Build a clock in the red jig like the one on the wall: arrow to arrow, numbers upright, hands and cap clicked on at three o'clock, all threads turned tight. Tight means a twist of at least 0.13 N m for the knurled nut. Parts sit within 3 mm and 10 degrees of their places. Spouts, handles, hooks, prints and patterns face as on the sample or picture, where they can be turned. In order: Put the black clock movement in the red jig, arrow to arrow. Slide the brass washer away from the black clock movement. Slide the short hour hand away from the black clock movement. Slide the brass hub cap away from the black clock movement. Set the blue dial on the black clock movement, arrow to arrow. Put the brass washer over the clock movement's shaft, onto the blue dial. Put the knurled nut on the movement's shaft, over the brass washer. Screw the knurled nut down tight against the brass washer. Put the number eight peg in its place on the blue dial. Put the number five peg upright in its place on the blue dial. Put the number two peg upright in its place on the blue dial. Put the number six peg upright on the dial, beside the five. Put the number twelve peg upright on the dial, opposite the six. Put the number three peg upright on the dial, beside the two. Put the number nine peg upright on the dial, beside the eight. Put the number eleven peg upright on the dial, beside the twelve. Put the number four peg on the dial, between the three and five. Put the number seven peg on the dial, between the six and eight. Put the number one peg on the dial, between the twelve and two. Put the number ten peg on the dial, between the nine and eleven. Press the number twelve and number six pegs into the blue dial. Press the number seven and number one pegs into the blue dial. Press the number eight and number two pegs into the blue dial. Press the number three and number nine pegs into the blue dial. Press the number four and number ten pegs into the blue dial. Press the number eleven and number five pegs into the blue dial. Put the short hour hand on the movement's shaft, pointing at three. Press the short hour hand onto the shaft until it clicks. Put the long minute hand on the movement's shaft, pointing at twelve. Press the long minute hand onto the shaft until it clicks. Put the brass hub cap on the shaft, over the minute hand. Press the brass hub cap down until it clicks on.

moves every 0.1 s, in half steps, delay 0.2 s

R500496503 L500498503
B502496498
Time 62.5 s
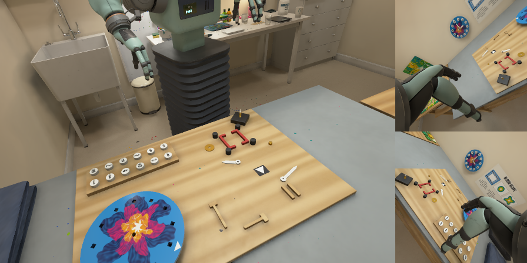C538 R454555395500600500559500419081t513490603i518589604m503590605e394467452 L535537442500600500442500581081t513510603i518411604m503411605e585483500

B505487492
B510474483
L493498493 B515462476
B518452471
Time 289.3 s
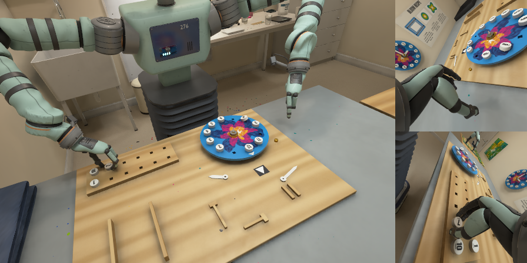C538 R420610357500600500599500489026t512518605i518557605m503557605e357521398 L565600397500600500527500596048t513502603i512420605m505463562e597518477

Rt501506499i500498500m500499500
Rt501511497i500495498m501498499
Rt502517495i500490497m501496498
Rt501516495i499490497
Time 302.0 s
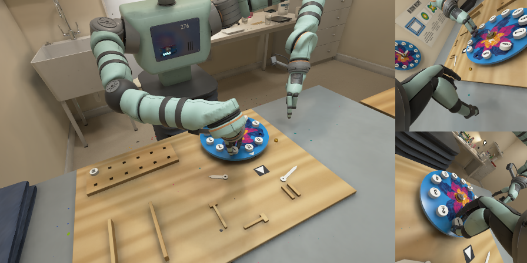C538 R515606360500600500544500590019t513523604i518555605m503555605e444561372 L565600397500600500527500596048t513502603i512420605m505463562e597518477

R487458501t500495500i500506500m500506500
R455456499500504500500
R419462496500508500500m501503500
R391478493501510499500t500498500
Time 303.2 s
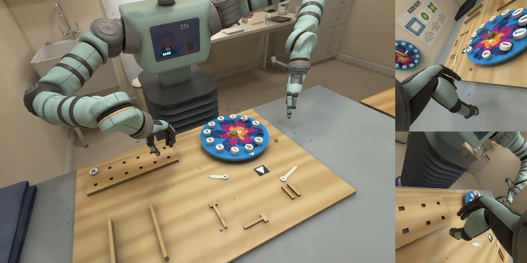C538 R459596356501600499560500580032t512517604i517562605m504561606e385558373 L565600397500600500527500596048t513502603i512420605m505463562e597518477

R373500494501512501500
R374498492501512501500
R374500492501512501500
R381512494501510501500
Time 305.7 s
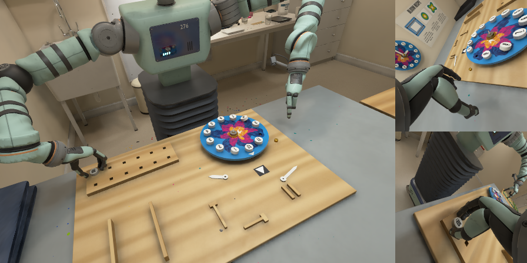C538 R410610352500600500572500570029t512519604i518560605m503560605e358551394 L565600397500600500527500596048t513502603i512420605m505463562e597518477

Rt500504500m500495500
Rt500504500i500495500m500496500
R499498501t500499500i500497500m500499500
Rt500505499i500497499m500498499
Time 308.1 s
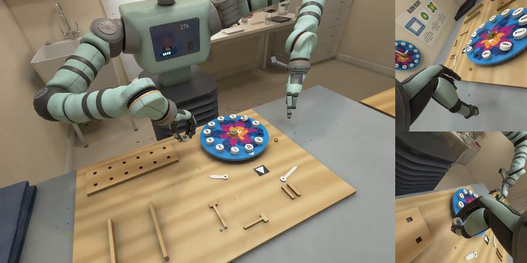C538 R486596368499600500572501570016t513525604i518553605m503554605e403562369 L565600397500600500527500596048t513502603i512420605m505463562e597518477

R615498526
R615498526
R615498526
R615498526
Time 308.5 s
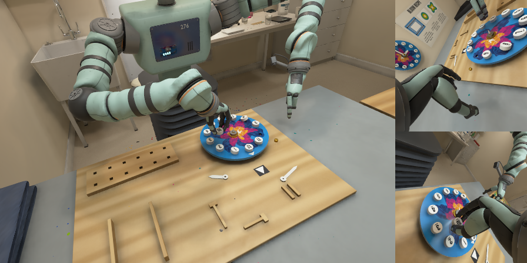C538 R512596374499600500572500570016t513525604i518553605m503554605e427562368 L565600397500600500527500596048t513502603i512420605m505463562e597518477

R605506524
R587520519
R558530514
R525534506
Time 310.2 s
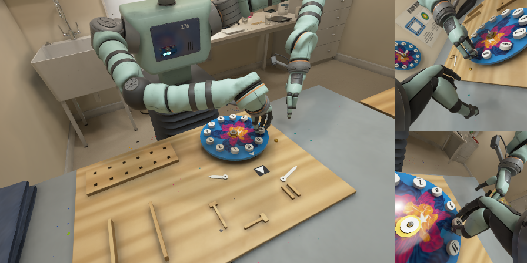C538 R539604379500600500571500570016t512525604i518553605m503554605e453563377 L566600397500600500527500596048t513502603i512420605m505463562e597518477

R497502503
R497502503
R499504501
R499504501
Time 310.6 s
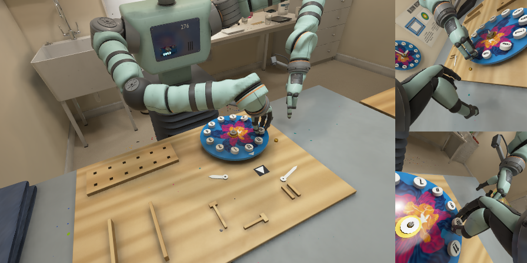C538 R539605379500600500571500570016t512525604i518553605m503554605e453564377 L565600397500600500527500596048t513502603i512420605m505463562e597518477

R496502501
R496500501
hold
hold
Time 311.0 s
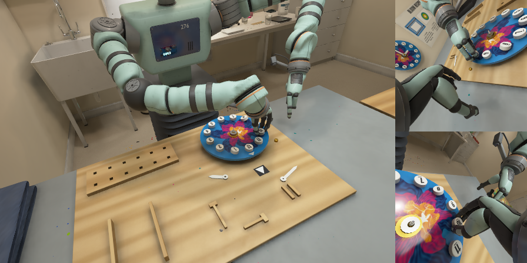C538 R539606379500600500571500570016t512525604i518553605m503554605e453564378 L565600397500600500527500596048t513502603i512420605m505463562e597518477

Rt500511497i500494499m500495499
R497496503t500504499i500498499m500498499
R497494503t500499500i500501500m500501500
R499492501t500499500i500501500m500501500 L496494501
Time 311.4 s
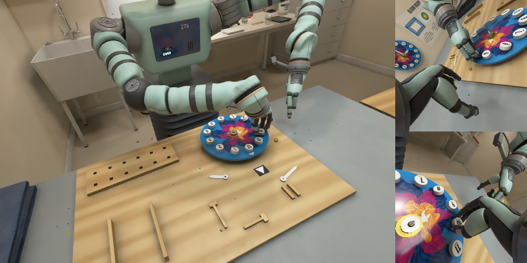C538 R539606379500600500571500570017t512524604i518554605m503554605e453564378 L565600397500600500527500596048t513502603i512420605m505463562e597518477

R497480500t500498500i500502500m500502500 L496480501
R494466500500502500500t500498500i500502500m500502500 L489468503
R490454493500514500500t500495500i500505500m500505500 L457472504500504500500
R486448485500530500500t501495500i500505500m500505500 L425484505500506500500
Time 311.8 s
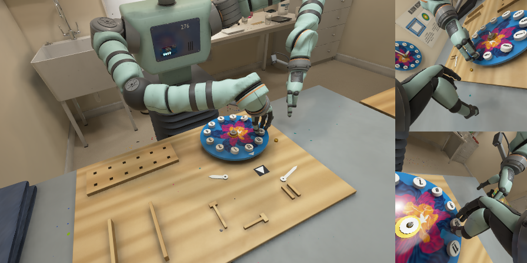C538 R539603379500600500572500570021t512522604i518556605m503556605e453562377 L565596397500600500528500596048t513502603i512420605m505463562e597517478

R478462474500544500500i500504500 L404494506500508500500
R474480467501554499500 L391498507500510500500
R473490465500560497500i500501500m501501500 L387498508500510500500
R473494465499562499500 L387498508500510500500
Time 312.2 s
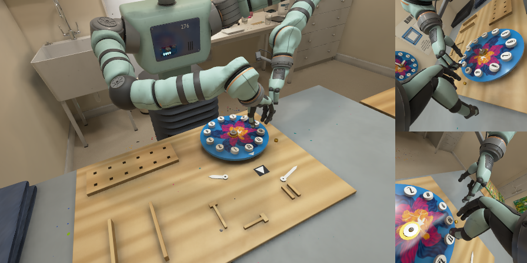C538 R536595375499600500587501549030t513518604i518560605m503561605e447560373 L549595398500600500532500595048t513502603i512420605m505463562e596517473

R473496465500560500500i500501500 L389496508500510500500
R476498465500560500500 L392498508499510501500e463508414
R475498468500558500500 L402498507499510501500e461506421
R478500471501552499500 L418498506501508501500
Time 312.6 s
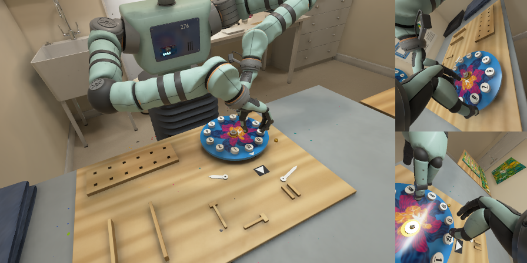C538 R530595366500600500600500499032t513517604i518562605m504562605e433558368 L521595399501600500540500592048t513502603i512420605m505463562e590520453

R485508481500534500500 L447508506501504501500
R493514493500514500500 L476516504
R499510501500504500500 L493512504
hold
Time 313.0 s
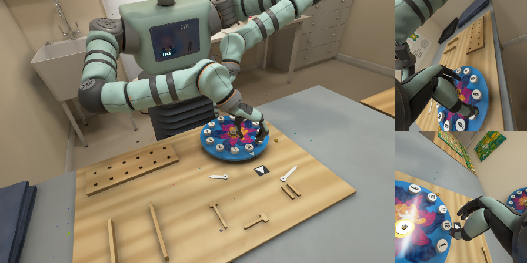C538 R526596361500600500596500473032t513517604i518562605m504562605e430557367 L509596400500600500543500590048t513502603i512420605m505463562e585522443

hold
L499498501
hold
hold
hold
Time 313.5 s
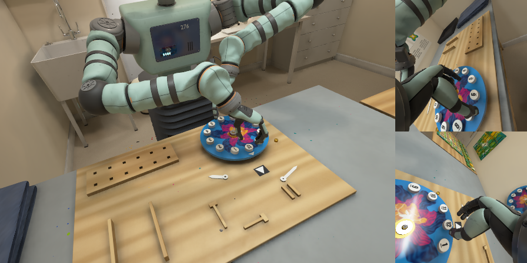C538 R526597361500600500596500472032t513517604i518562605m504562605e430558367 L509598400500600500544500590048t513502603i512420605m505463562e584524442

R500498503 L501498501
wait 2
R499496501 L499498501
hold
Lt504498501i501497499m500500501
Lt526483501i502488497m500501513
Lt545461491i505476491m498476538
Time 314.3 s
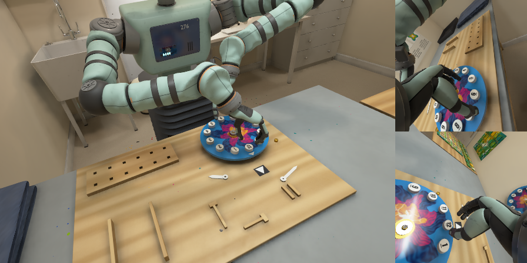C538 R527598361500600500596500473032t513517604i518562605m504562605e430558367 L510598400500600500544500590048t513502603i512420605m505463562e585524442

Lt544441475i507472485m498431537
Lt519432462i508474482m499414512
Lt490442464m501434489
Lt481466479i503490491
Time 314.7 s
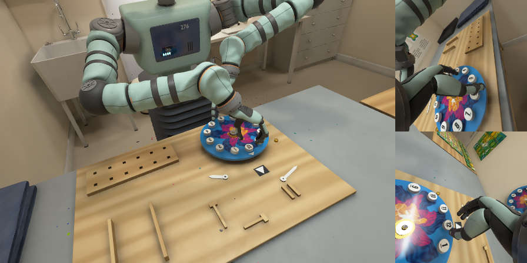C538 R527597361500600500596500473032t513517604i518562605m504562605e430558367 L510598400500600500543500590038t563458591i518393594m503423607e585524442

Lt486488494i500499499m500493494
Lt495504505i495518515m499517510
Lt495517510i491546525m499558512
Lt487529510i493568519m501581484
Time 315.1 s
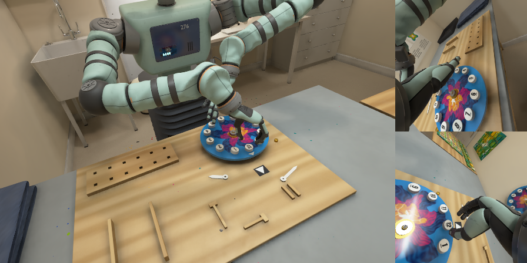C538 R527597361500600500596500473032t513517604i518562605m504562605e430558367 L510598400500600500544500590022t549414563i522382584m504377591e585524442

Lt477537503i497558508m502565462
Lt477532496m502530461
Lt483522496i501513498
Lt491511497m501501493
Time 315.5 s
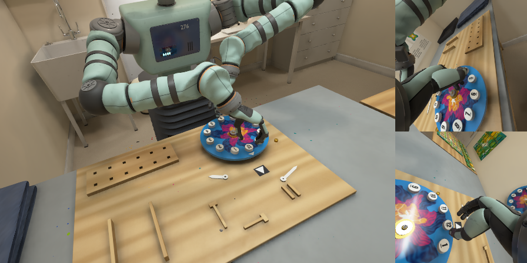C538 R527597361500600500596500473032t513517604i518562605m504562605e430558367 L510598400500600500544500590000t532446573i514449607m504461575e585524442

Li500503499
Rt504501501i500503501m500501500 Lt497502498m500500499
Rt523512499i501517500m499511502 Li500503499
Rt540530488i502537493m499534501
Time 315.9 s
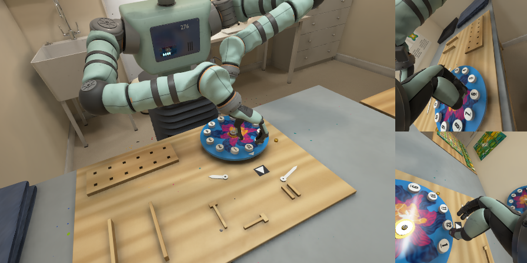C538 R527597361500600500596500473032t513517604i518562605m504562605e430558367 L510598400500600500544500590000t520462569i514457605m506463563e585524442

Rt540546474i504548481m500548493
Rt519554463i503538479m501550482
Rt497544467i502523483m501531484
Rt488528479i501509492
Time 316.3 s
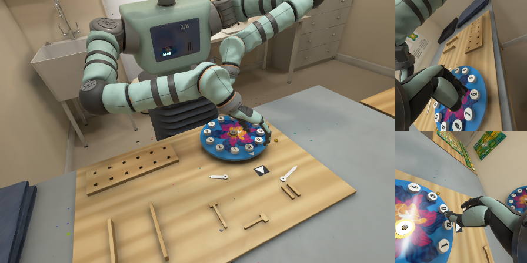C538 R527597361500600500596500472040t557550589i521604595m503602604e430558367 L510598400500600500544500590000t518463568i514459605m505463563e585524442

Rt495509492i499500500m500502498
Rt497496504i495481515m499483510
Rt493483511i492454524m499444512
Rt484471511i494433518m501420484
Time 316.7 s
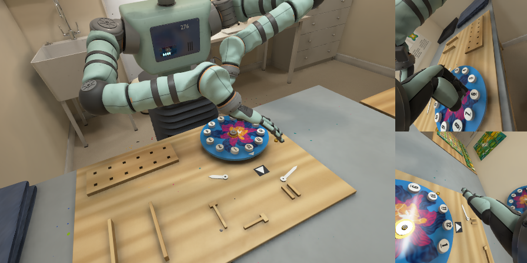C538 R527597361500600500596500473023t551585562i522618584m504623592e430558367 L510598400500600500544500590000t518463568i514459605m505463563e585524442

Rt474463502i498439506m502435462
Rt476469496i500464498m502469460
Rt483479495m501493479
Rt491489496
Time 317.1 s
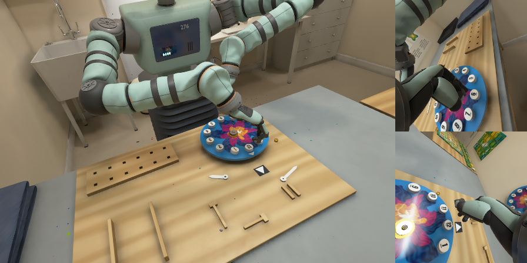C538 R527597361500600500596500473000t532554573i514549607m505539575e430558367 L510598400500600500544500590000t518463568i514459605m505463563e585524442

Rt495496497i500497499
R499502501 L499502501
R500512503t498499499 L498512504
R500518503t499499499 L498518504
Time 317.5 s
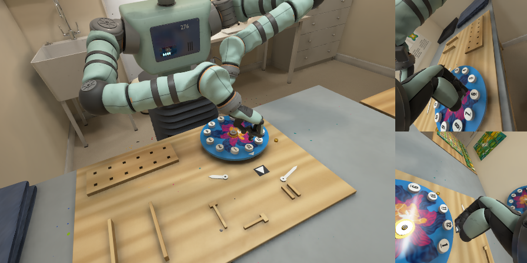C538 R527598361500600500596500473000t519538569i514541605m505537563e430558367 L510598400500600500544500590000t518463568i514459605m505463563e585524442

R497516503 L499516501
R497516503 L499516501
R499516501 L499516501
R499516501 L500516503
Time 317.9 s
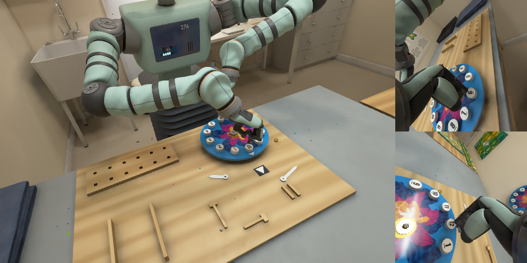C538 R527602361500600500596500473000t518537568i514540605m505536563e430561368 L510602400500600500544500590000t518463568i514459605m505463563e585528441

R500518503 L500518503
R497520503 L498520504
R499520501i500501500 L500522503
R499522501 L500524503
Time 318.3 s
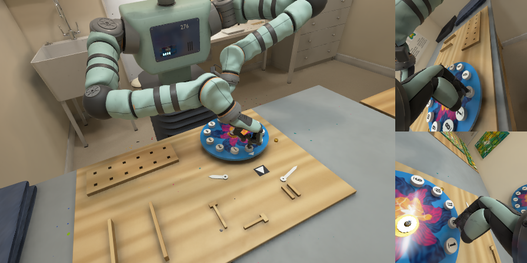C538 R527605361501600500596499473000t518537568i515539604m505536563e430563369 L509605400500600499543501590000t518463568i515462604m505463563e585531441

Ri500501500
R496522501i500501501 L500524506i499495502
Ri500503501 Li499494502
Ri500502501 Li499493503
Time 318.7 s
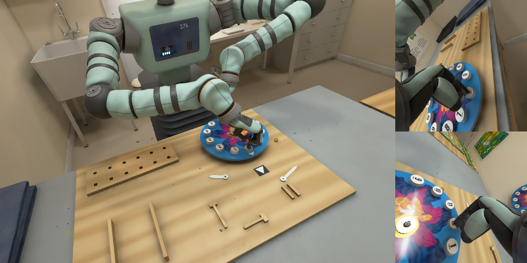C538 R527605361501600500596498472000t518537568i515538603m505536563e431563369 L509605399500600499544501590000t518463568i515464603m505463563e585531441

R494512503 L501516507i499494502
R494498503i499503501 L500502506i499492503
R490482501 L505488506
R480464499 L514470506
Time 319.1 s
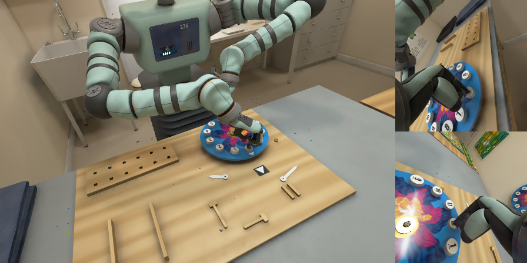C538 R527605361501600500596499472000t518537568i515539604m505536563e430563368 L509605400500600499543501590000t518463568i515463604m505463563e585531441

R465460498i500499500 L528464509
R445478494 L545480513i500502499e524470546
R446496493i500499500 L544498511i500503499
R465510495i500501500 L530510505
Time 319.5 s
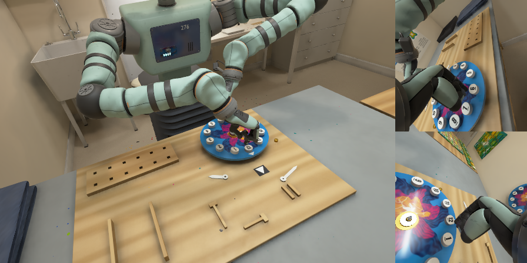C538 R521600360501600500596499472000t518537568i514540605m505536563e423560367 L515600401500600500544500590000t518463568i514457606m505463563e589525448

R483516497i500501500 L516516502
R493518498 L504516502
R499514501 L499514501
R500512503i500501501 L499512501
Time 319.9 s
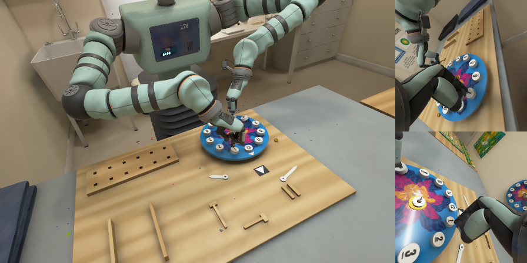C538 R515601359501600500596499472000t518537568i515539604m505536563e418561367 L520602402500600500544500590000t518463568i514459605m505463563e591526452

R499508501 L499510501i500501500
R499504501 Li500501500
Ri499502501 L500506503i500499500
R500502500i499504501 Li500497501
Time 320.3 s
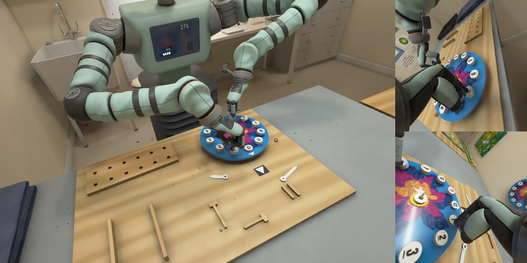C538 R514604359500600500596500473000t518537568i515538604m505536563e418562367 L520605402500600500544500590000t518463568i515462604m505463563e591528451

hold
Li500498501
hold
R500490503 L499500501i499497501
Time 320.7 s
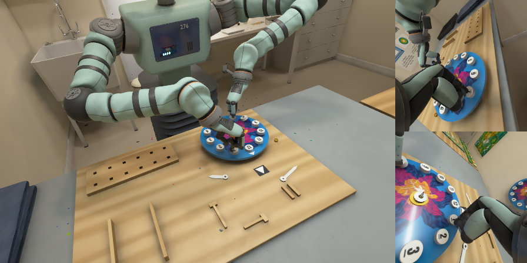C538 R514605359500600500596500472000t518537568i515538604m505536563e418563367 L520605402500600500544500590000t518463568i515462604m505463563e591528451

R500474503 L499494501i499495501
R503472503i500502501 L499486501
R505490506i500501500 L499482501i499497501
R505504506i500501501 Li500498501
